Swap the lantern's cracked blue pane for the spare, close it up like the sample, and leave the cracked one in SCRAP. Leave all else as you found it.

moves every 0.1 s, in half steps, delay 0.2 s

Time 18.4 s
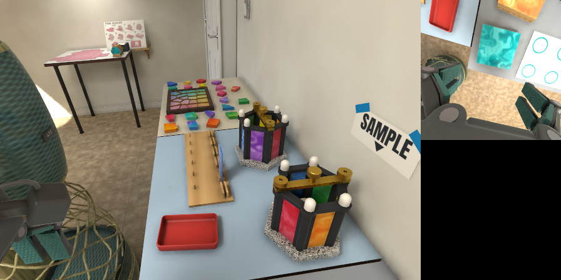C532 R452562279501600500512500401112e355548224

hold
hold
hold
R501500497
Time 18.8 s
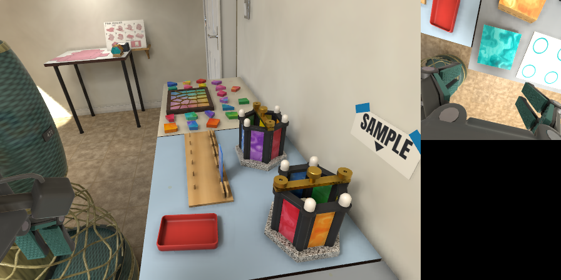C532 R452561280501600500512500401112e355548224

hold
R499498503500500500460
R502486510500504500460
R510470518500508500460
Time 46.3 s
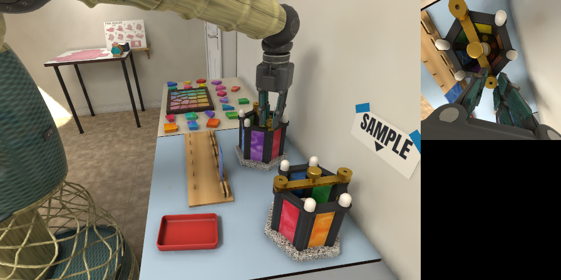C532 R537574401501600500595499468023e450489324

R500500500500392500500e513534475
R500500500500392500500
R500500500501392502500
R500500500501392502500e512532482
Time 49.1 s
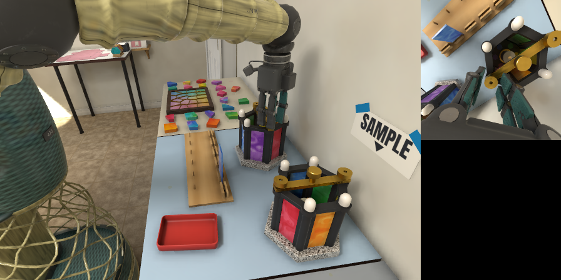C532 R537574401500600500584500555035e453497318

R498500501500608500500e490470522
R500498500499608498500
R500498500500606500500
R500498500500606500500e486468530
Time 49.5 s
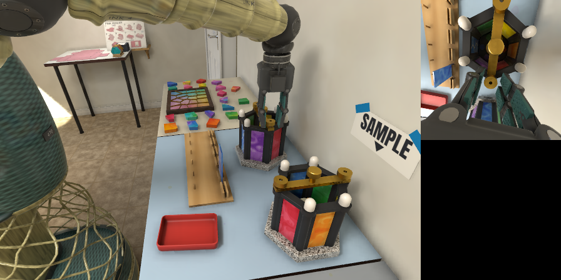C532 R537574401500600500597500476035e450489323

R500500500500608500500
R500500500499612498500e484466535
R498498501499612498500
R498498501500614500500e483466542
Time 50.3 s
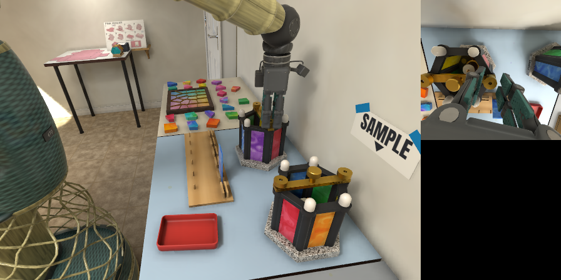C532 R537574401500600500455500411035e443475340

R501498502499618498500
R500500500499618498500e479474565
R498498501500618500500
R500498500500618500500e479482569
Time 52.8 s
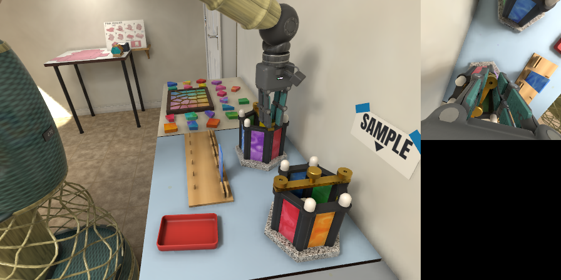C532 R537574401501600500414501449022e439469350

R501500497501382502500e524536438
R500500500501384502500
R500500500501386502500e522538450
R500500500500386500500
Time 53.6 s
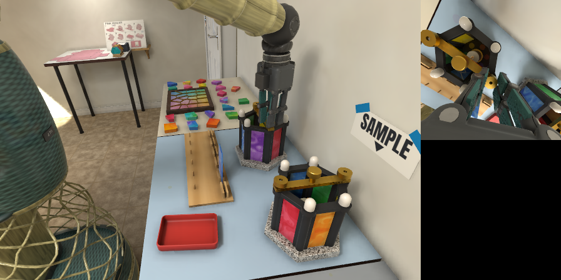C532 R537574401501600500565500424022e448485327

R500500500500390500500
R500500500500392500500e515536474
R500500500500392500500
R500500500500392500500e515534479
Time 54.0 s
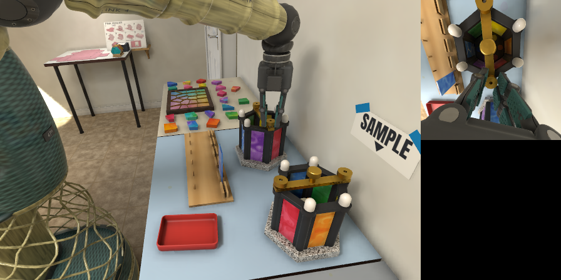C532 R537574401501600500600499497022e451492321

R500498500500392500500
R500498500501392502500e513532484
R500498500498392501500
R500498500500392500500e512530488
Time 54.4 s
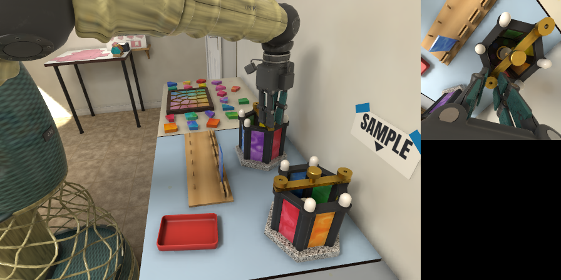C532 R537574401501600500571499571022e453499316

R500498500501394502500
R500500500501394502500e511528489
R500500500500396500500
R500500500500398500500e507526491
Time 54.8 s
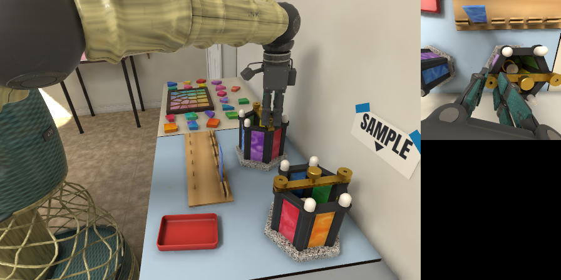C532 R537573401500600501498499600022e455505314

R500500500500414500500
R500500500500452500500
R500498500
R500496500
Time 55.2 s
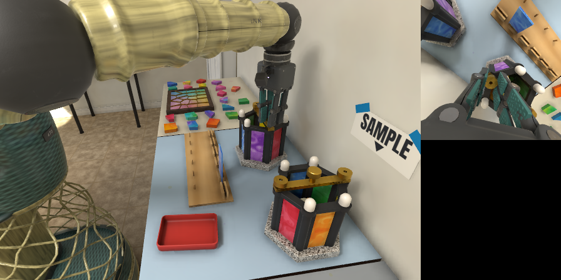C532 R537573401500600501436499577022e456509312

R500494500
hold
hold
hold
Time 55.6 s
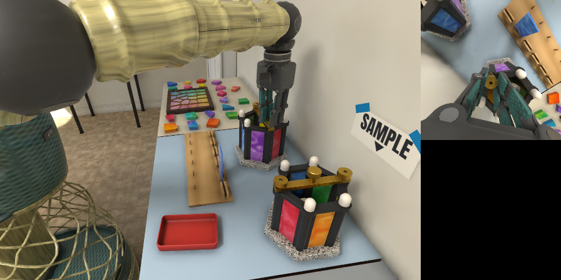C532 R537572401500600501434500575022e456509312

R498488501
R497476499497504499500
R489470485497516499500e489488485
R481476469500530500500e482488466
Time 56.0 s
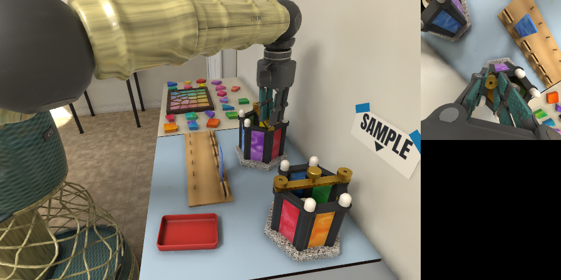C532 R537569400501600500436501577022e456507312

R479492459501546502500e477486462
R479508459501562502500e478486464
R477520462500580500500e478486464
R473526457500594500500e475486461
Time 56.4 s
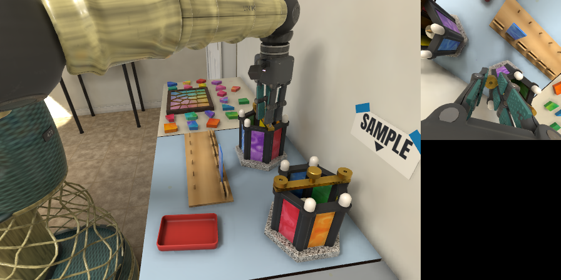C532 R533568393500600500463500593022e452504305

R468534444500600500500e469488452
R463544433500602500500e463490444
R459552428500602500500e462492440
R458552426500602500500e461494443
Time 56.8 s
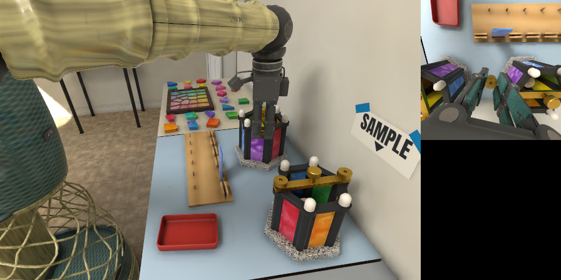C532 R526576381501600500535499594022e445502294

R463548431498602501500e463494448
R466546438498602501500e467494457
R470542450498602501500e472490470
R474540459500600500500e476490480
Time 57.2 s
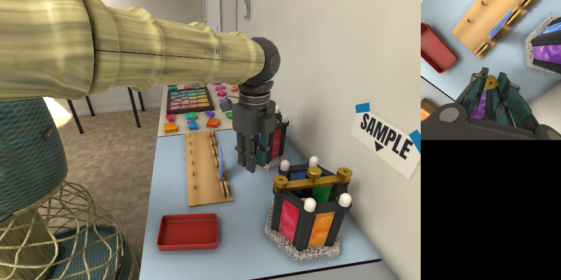C532 R518587366501600500590499543022e437500283

R478542464500578500500e481496480
R479550461500550500500e486508478
R482562466500538500500e494514481
R485570474500538500500e502518488
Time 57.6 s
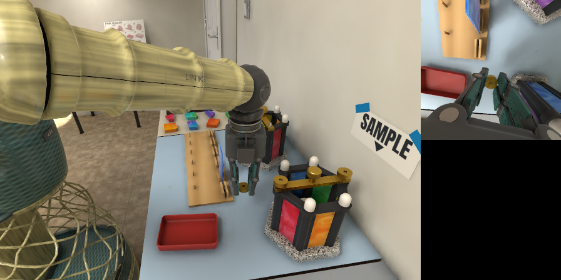C532 R513597357501600500599500486022e432500278

R490562487498528501500e508516499
R497542497500514500500
R501526502500504500500
R500518500
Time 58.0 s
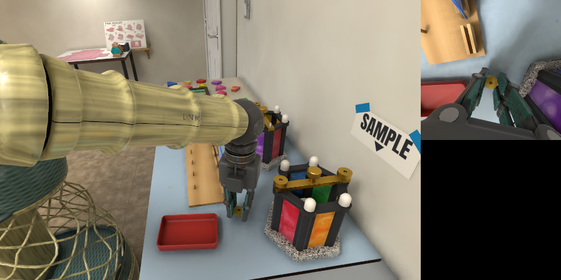C532 R511610353500600500594500466022e433504276

R500510500
hold
hold
R500506500
R500500500500500500514
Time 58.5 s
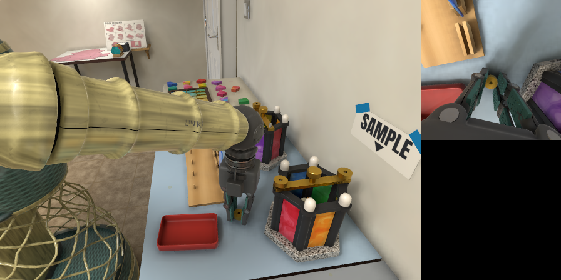C532 R511612353500600500594500466022e434504277

hold
hold
hold
hold
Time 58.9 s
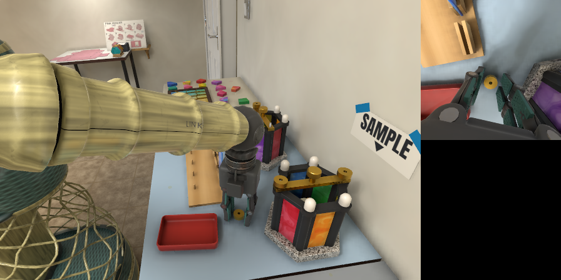C532 R511612353500600500594500466036e434504277

hold
R501478502
R500456504
R501440513500504500500e490480502
R505436522500508500500e494476511
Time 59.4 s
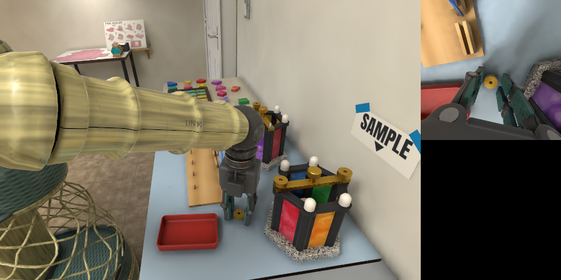C532 R512609353500600500594500466036e433502277

R510434535500514500500e500468526
R512434549500522500500e507464538
R515430563498534501500e513458553
R519426572498542501500e514452566
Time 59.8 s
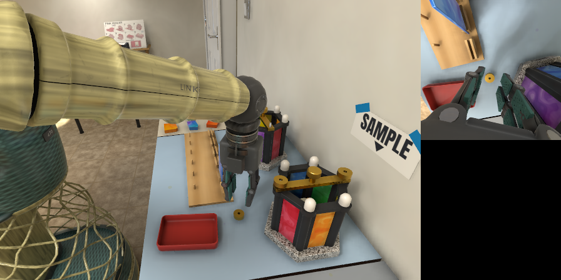C532 R513595359500600501591500458036e432495281

R521422582500544500500e516452574
R522418588500542500500e513452579
R524422594499542498500e517454586
R526430600499542498500e518460594
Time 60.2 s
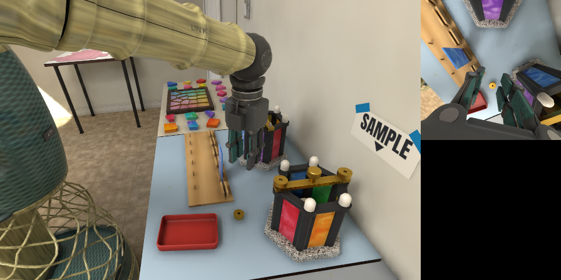C532 R518576378500600500571500430036e436485297

R528442608500542500500e521468602
R529456611500540500500e523476607
R531472615500540500500e527486610
R531486615501540497500e527496610
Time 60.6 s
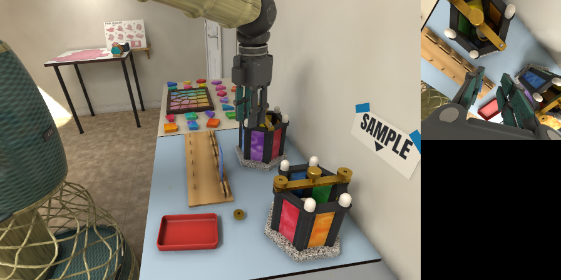C532 R523564398500600500549500413036e440477320

R527498606501540497500e522502604
R523506590501540497500e519506592
R519512570502530499500
R516516554502520499500
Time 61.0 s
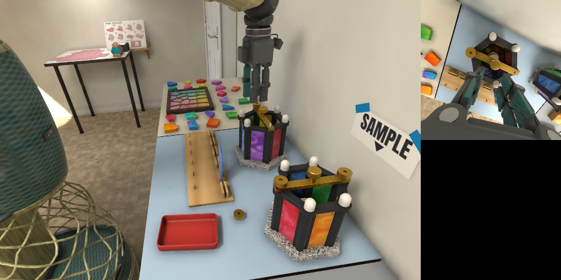C532 R529561421500600500520500402036e445478343

R512522538499512498500
R506526530499508498500
R503528518
R502522506502502499500
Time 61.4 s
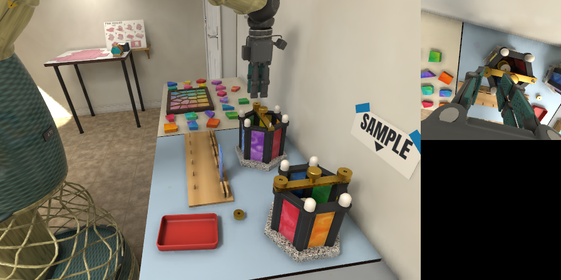C532 R532567433500600499505499400036e448480353

R500512500
hold
hold
hold
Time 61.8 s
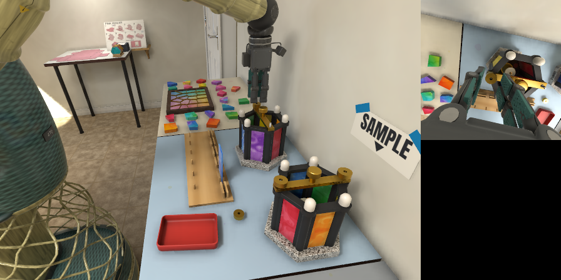C532 R533570434500600500504500400036e449481354

hold
R499500498500544500500e494492511
R500502500500588500500
R500500500500602500500
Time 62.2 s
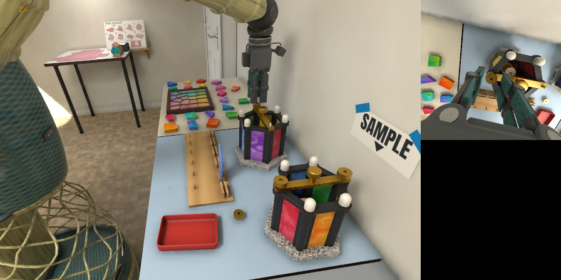C532 R533570434500600500491500400036e448481354

R499500503499602498500e478472542
R500500500499602498500
R502502499500602500500
R500500500500604500500e476480547
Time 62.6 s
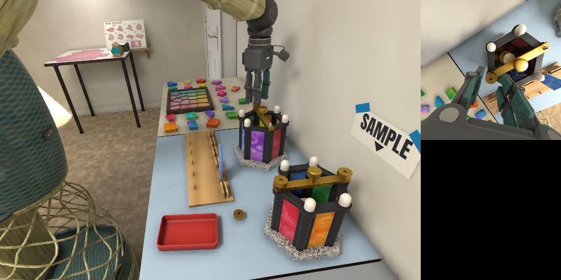C532 R533570434501600500424501434036e443475363

R498500501500604500500
R499500498500604500500e475482549
R500500500499602498500
R501502502499602498500e475488554
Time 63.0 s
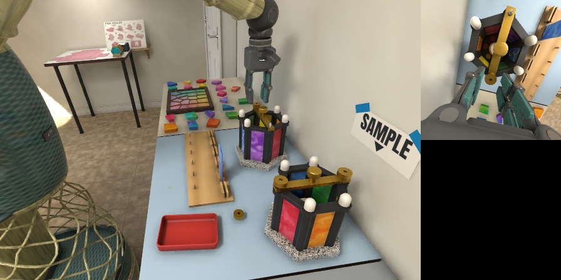C532 R533571434500600500401500517036e438470374

R498502501500598500500
R499500498500580500500
R500500500499560498500
R501502502499548498500
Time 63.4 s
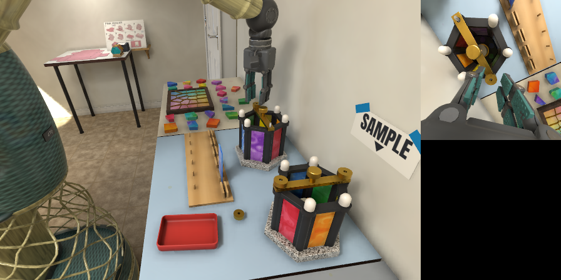C532 R533571434500600500429500570036e433468385

R500506500500542500500e482502551
R499518498500524500500
R499526503500508500476
R500520500
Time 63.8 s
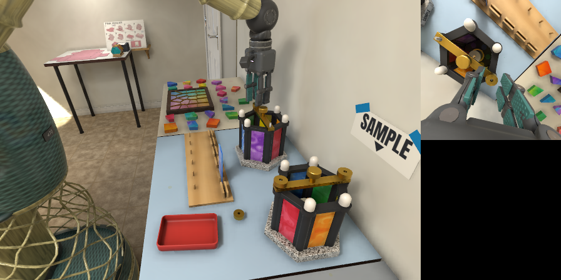C532 R533573434500600500452500588036e429469394

hold
hold
hold
hold
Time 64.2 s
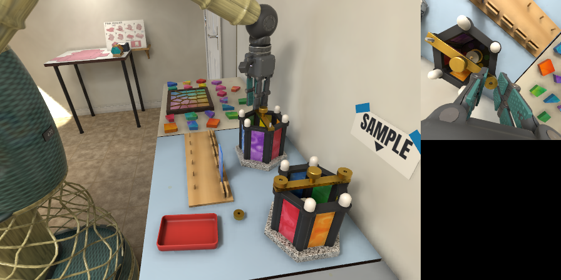C532 R533575434500600501453500588024e430469394

R500500500498450501500
R500500500498400501500
R499500498500382500500
R499500498503382501500e531506429
R499502498501382502500
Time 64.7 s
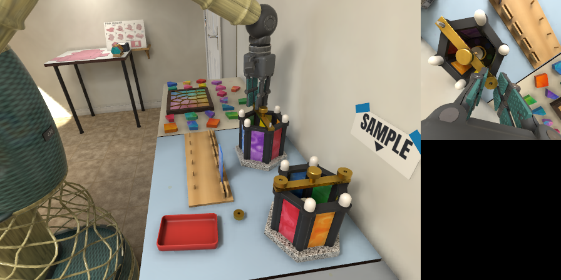C532 R533575434500600499418501557023e433470386

R500502500501382502500e534518432
R500502500501382502500
R500502500501382502500e534524436
R500502500501382502500
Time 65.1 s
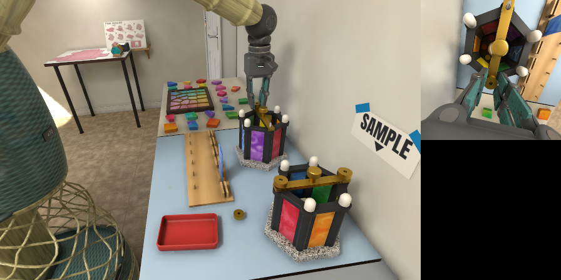C532 R533575434501600500404501472023e440473372

R500502500501382502500e533532443
R500502500501382502500
R500502500501382502500e529536449
R500502500501384502500
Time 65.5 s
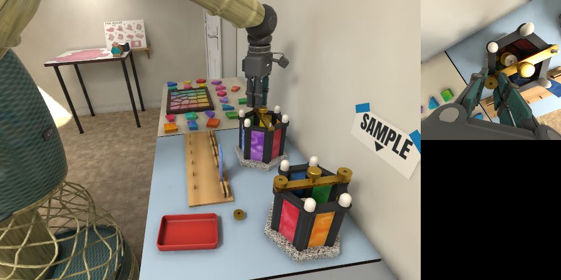C532 R533575434501600500461500408023e446478360

R500502500501386502500e527538456
R500502500501388502500
R500502500501388502500e524538464
R498502501501388502500
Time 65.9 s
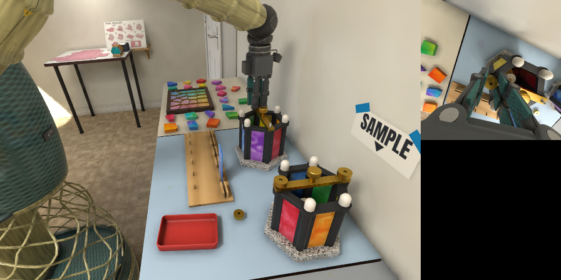C532 R533575434500600500545500411023e452486351

R498502501501388502500e522538469
R498502501501390502500
R498502501501392502500e520538474
R498502501501392502500
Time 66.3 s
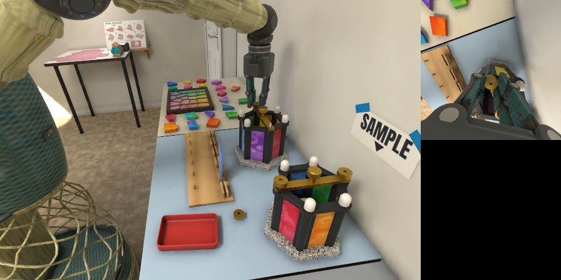C532 R533575434501600500597499475023e456493345

R498502501501392502500
R498502501501392502500e516536482
R498502501499392503500
R498504501499394503500e514534488
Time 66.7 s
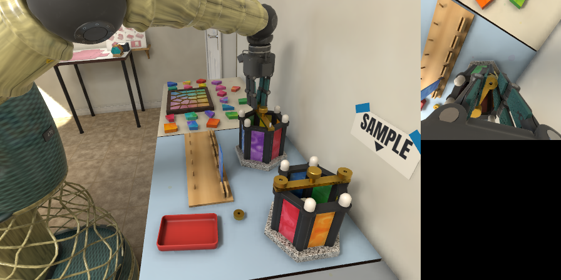C532 R533575434501600500579499561023e459500340

R499504503501394502500
R499504503501392502500e513532490
R499504503501392502500
R499504503501392502500e511530491
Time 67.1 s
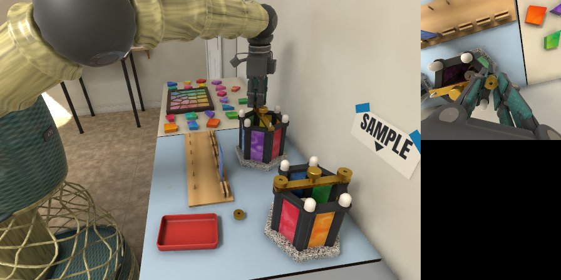C532 R533575434501600500521500598023e462506338

R499502503500394500500
R499502503501396502500e510528494
R499502503501416502500
R499504503500458500500
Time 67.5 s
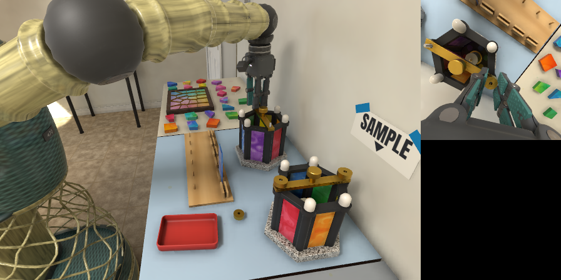C532 R533575434501600500444500583023e463512336

R499504503500488500500
hold
hold
R499504503500502500512
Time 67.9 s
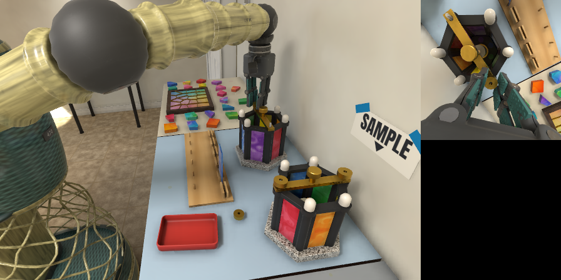C532 R533575434500600500423500563023e464513336

hold
hold
R498498501500500500500
hold
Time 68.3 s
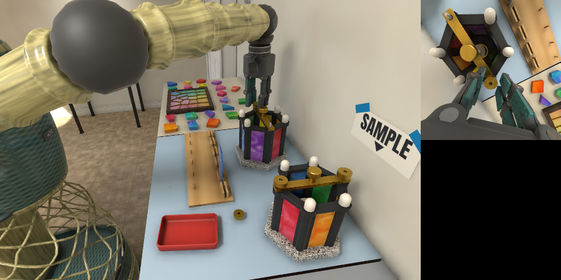C532 R533575434500600500423500564035e464513336

hold
hold
R500500500500542500500e499496503
R500500500500586500500
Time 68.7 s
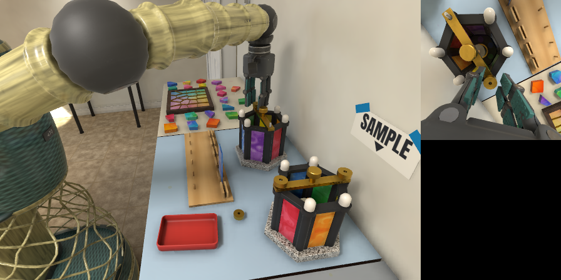C532 R533575434500600500423500564035e464513336

R500500500500604500500e492478508
R498498501500606500500
R500498500499606498500e492476508
R500498500499606498500
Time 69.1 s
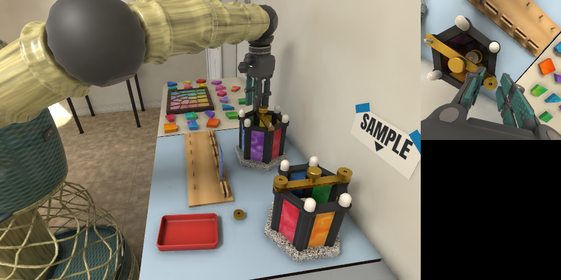C532 R533575434500600500474500596035e462508337

R498500501500608500500e489474511
R500500500500608500500
R500498500499606498500e488472514
R500496500499606498500
